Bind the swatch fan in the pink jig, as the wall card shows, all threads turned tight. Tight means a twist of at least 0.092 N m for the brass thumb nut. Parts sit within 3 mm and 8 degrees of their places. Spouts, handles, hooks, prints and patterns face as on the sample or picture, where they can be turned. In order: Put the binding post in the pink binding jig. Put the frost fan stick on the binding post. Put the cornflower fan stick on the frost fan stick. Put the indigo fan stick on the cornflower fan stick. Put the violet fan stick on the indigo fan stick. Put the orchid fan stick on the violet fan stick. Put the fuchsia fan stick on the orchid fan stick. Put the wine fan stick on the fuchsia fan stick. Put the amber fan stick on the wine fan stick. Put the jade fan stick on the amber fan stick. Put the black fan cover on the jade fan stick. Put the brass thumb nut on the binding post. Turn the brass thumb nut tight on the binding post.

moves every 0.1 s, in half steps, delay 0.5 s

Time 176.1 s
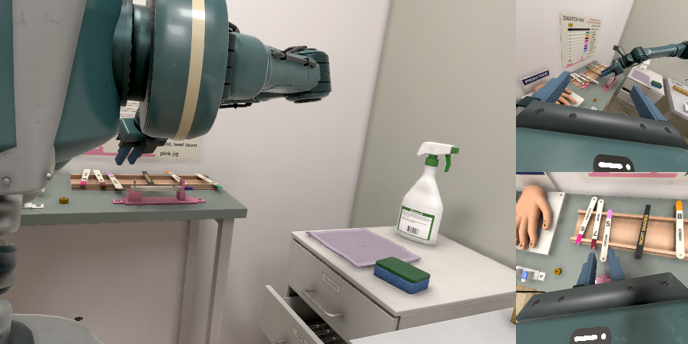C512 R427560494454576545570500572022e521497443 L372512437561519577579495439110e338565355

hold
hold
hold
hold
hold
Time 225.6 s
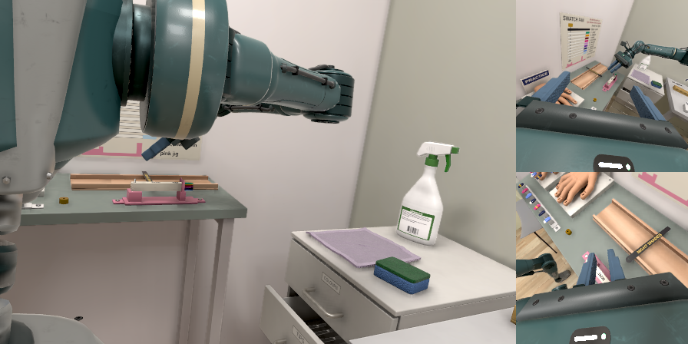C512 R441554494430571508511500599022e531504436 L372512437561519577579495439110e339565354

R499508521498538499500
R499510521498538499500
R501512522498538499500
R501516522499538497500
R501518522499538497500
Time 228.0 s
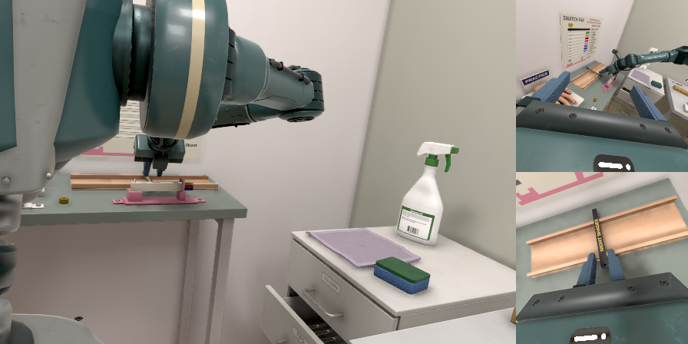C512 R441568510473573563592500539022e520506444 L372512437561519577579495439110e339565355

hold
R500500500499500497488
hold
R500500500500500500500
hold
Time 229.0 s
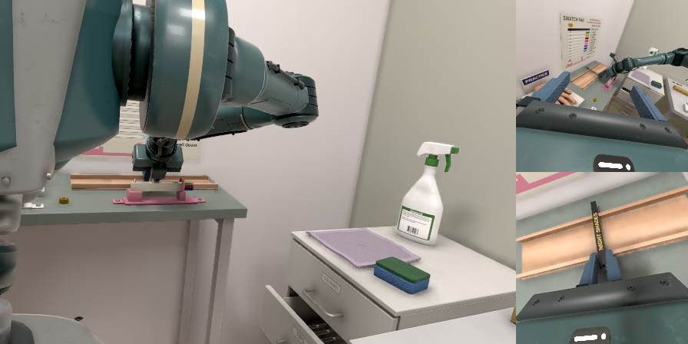C512 R440574511473573563592500540015e517509444 L372512437561519577579495439110e339565355

R501448494500520500500
R500440488500528500500e490476508
R500448484500534500500
R501460482500536500500
R501470479500536500500
R501478479500538500500
R502484478500538500500
R502488478498536499500
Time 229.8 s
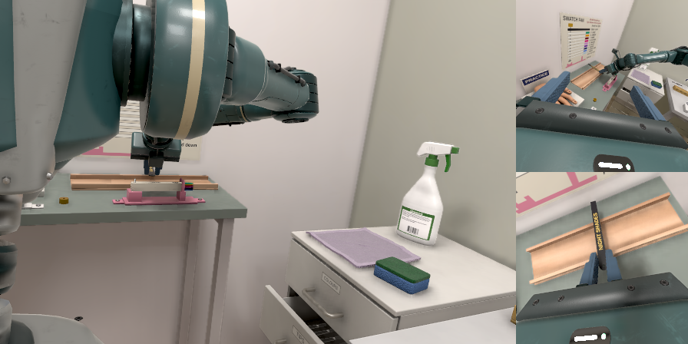C512 R440566510481573566596500528015e517506445 L372512437561519577579495439110e339565355

R500492477498536499500
R500496477500536500500
R501500475501536498500
R503500476501538498500e458500512
R501502475500538500500
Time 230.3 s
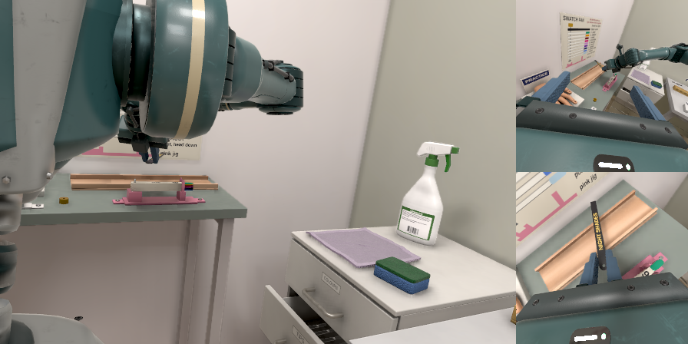C512 R441558505504573569600501494015e510505448 L372512437561519577579495439110e339565354

R500502477498536499500e460498509
R501504475498536499500e460488509
R501504475500536500500e458486508
R501508475500536500500e459488506
R500510477500536500500e462486505
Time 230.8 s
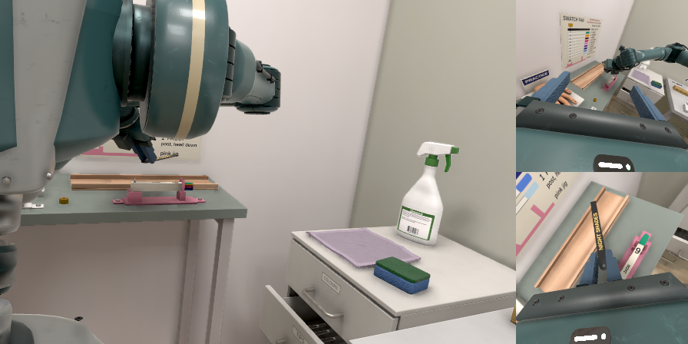C512 R441557498527572563592500461015e500506451 L372512437561519577579495439110e339565355

R500512477500536500500e460490504
R498514476498536499500e464494502
R500518477500536500500e467494501
R500518481500528500500e474498501 Le500502500
R500514488500518500500e484500500
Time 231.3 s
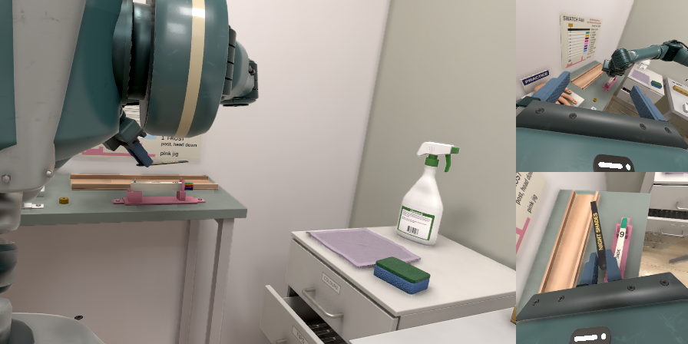C512 R442558492547573550573500432015e489503453 L372512437561519577579495439110e339565354

R500508493e491496499
R501504498500502500500e500500500
hold
R500500500
hold
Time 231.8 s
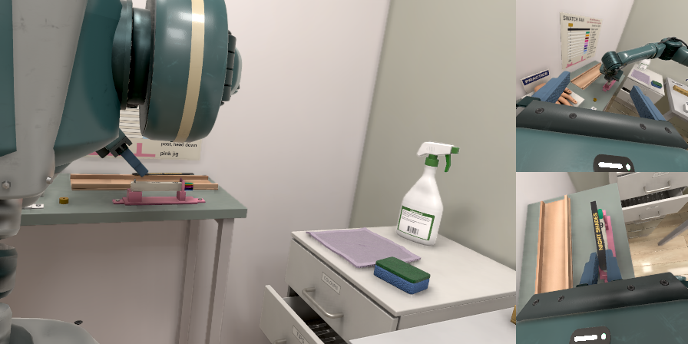C512 R442562486560572533548500412015e480502454 L372512437561519577579495439110e338565355

hold
hold
hold
R500504500
R502508501e493494500
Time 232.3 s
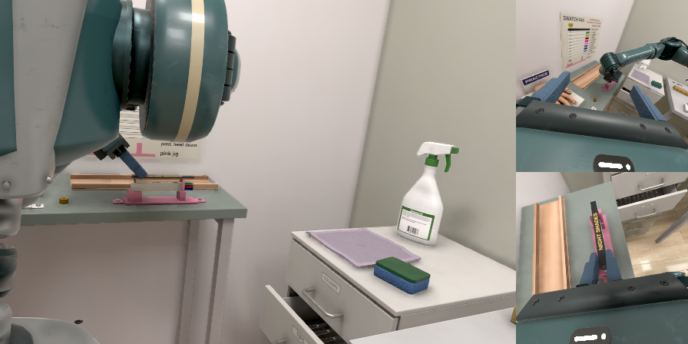C512 R442563485562572531545500411015e479501454 L372512437561519577579495439110e338566355

R501510503e496490500
R500510500e493490500
R500510500e493492500
R500506500e493490500
R500504500
hold
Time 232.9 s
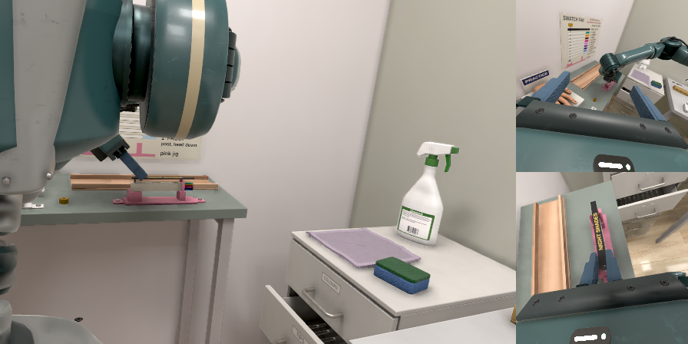C512 R442564485562572531545500411015e478501454 L372512437561519577579495439110e338565355

hold
R500500500500502500510
R500500500500502500506
hold
hold
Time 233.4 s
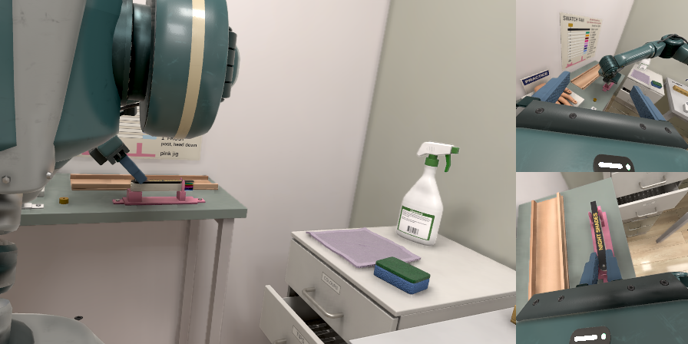C512 R442566485562572531545500411015e477499454 L372512437561519577579495439110e339565354

R497486498499494502500e502482501 Le499500502
R489460496497488505500e505452499
R481448493495480509500
R474456489493472512500
R471472487491470515505
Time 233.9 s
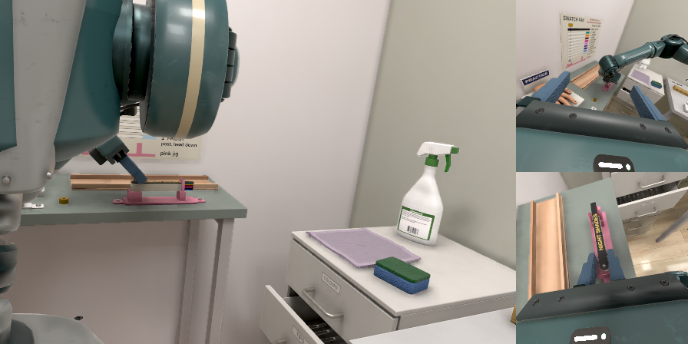C512 R442566485562572531544500410021e476499454 L372512437561519577579495439110e339565354

R468482488489470514500
R466490487487468513500
R466496487486468515500
R468500488485470514500
R466502487486470512500
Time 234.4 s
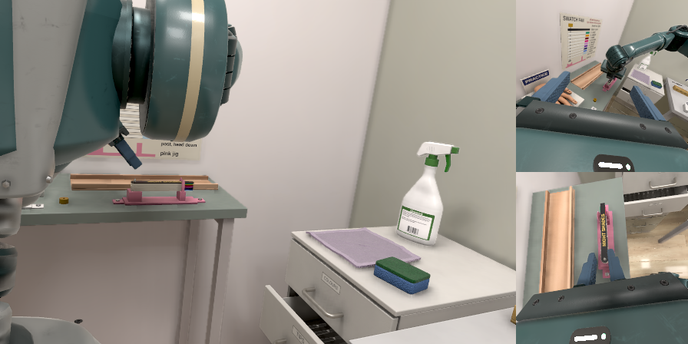C512 R437556483550578537559500419021e479490453 L372512437561519577579495439110e338565355

R466506487484470511500
R465508484482470510500
R467508485482470510500
R466508487482470510500
R464512486480470509500
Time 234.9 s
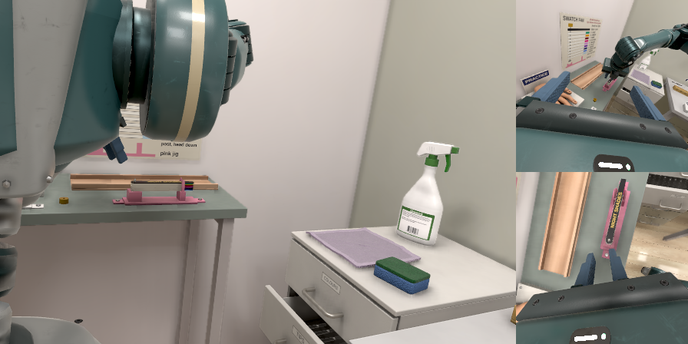C512 R428555480529588538580500439026e485488453 L372512437561519577579495439110e338565355

R465516484481470508500e495506501
R465518484483468506500e487508502
R465520484481468505500
R465526484479470504500
R463532485479470504500
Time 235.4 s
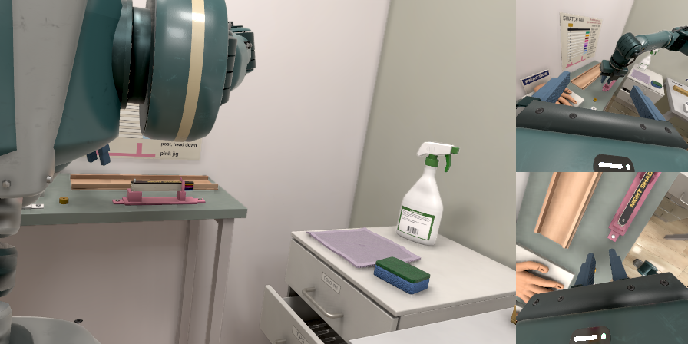C512 R419557475511595528593500464026e487490453 L372512437561519577579495439110e338565355

R467538485482470503500
R471544487484474500500
R477540488488480500500
R486526492493488500500
R495512497
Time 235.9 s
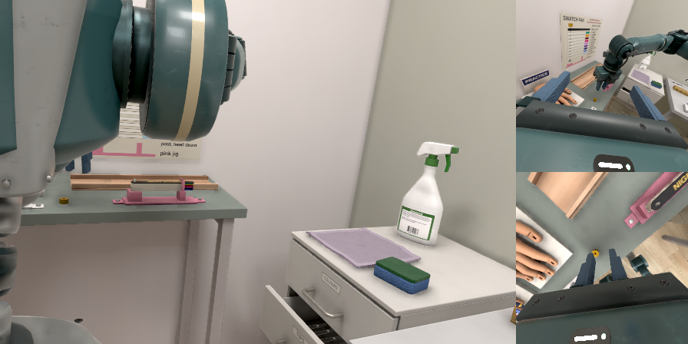C512 R410562471501599512600500492026e483494454 L372512437561519577579495439110e338565355

hold
R500502500500500500500
hold
hold
hold
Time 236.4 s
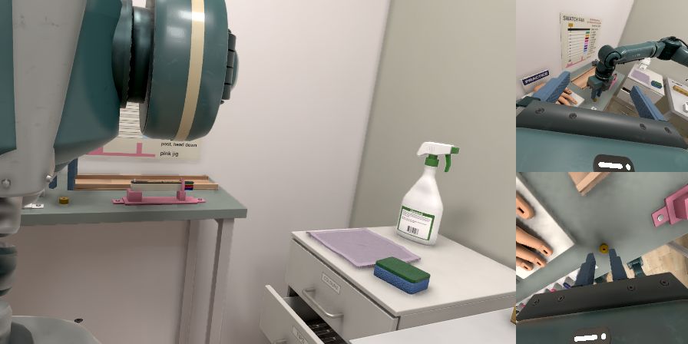C512 R404572468500600500599500511026e476501454 L372512437561519577579495439110e338565355

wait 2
R505518503
R510534503500502500500
R508536502
R502524501
R500512500
R500504500
hold
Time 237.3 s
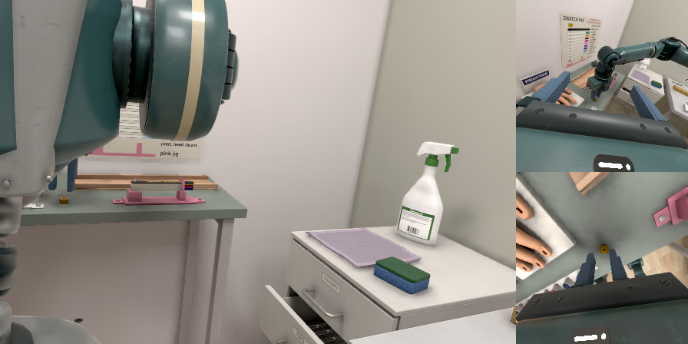C512 R404573468500600500599500511026e476502454 L372512437561519577579495439110e338565355

R500500500500500500485
hold
hold
hold
hold
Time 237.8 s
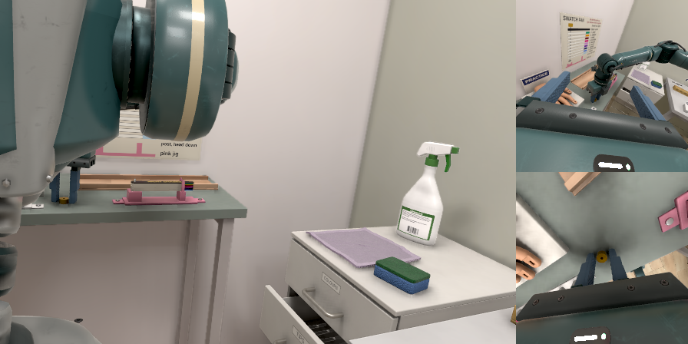C512 R405579468500600500599500510026e476505453 L372512437561519577579495439110e338565355

hold
R502468501500490500490
R507438504500478500500
R515424507500470500500
R519432507500466500500
R523444512500462500500
R528458512500462500500
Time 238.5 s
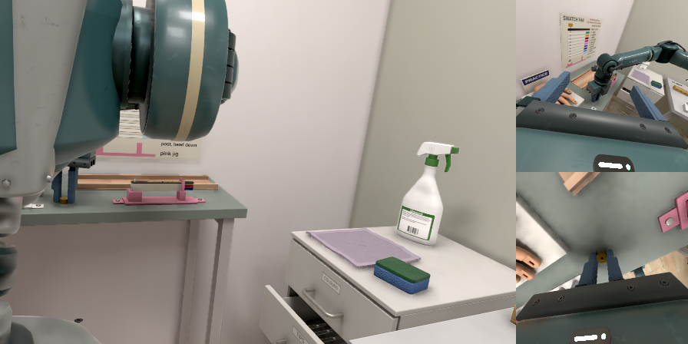C512 R405579468500600500599500510017e476505453 L372512437561519577579495439110e338565355

R529470513500462500500
R531480514500462500500
R533486515500462500500
R536492514500464500500
R537498515500464500500
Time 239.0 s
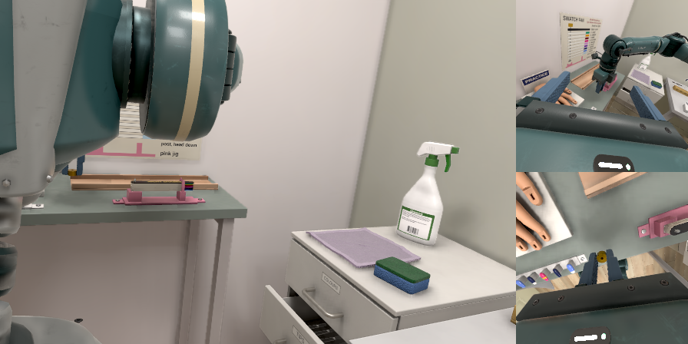C512 R409562470500600500593500537017e481497454 L372512437561519577579495439110e338565355

R537502515500462500500
R537506515500462500500
R537506515500462500500e532496493
R537506515500462500500
R537506515500462500500
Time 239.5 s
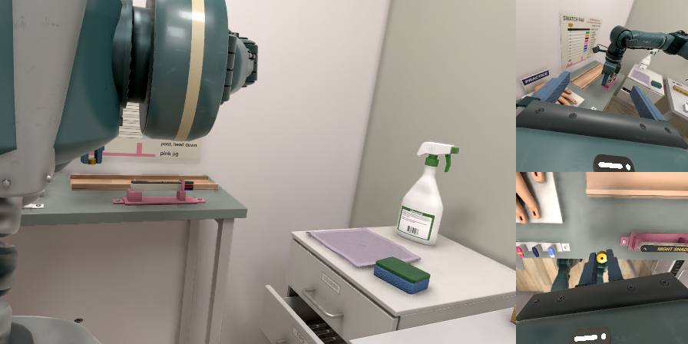C512 R418557474500600500574500567017e489495453 L372512437561519577579495439110e338565355

R538510514500464500500
R538510514500464500500
R536512514500464500500
R532512512500466500500
R523510509500476500500
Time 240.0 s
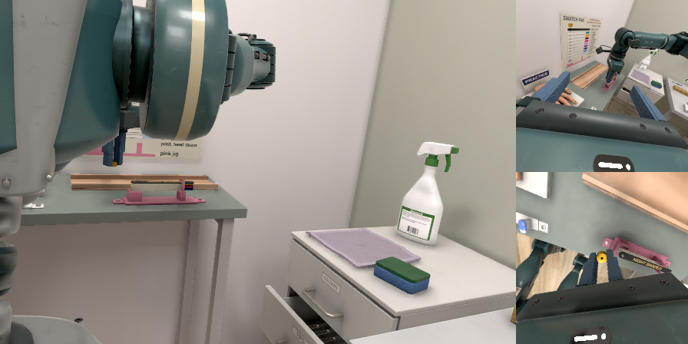C512 R428558479500600500546500589017e498495452 L372512437561519577579495439110e338565355

R513508505500486500500
R505504503500494500500
R502502501500498500500
hold
hold
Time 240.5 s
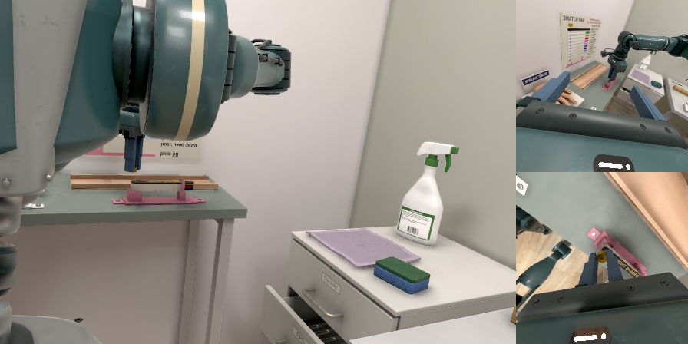C512 R437561482500600500515500599017e505496450 L372512437561519577579495439110e338565355

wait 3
R497506501
R495514501
R495516501
R497512501
R498508499
R500506500
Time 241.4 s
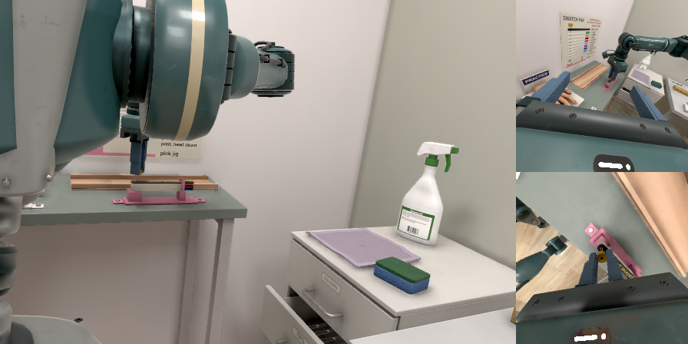C512 R439562483500600500508500600017e506497450 L372512437561519577579495439110e338565355

R500506500
R500506500
R500504500
R500502500
hold
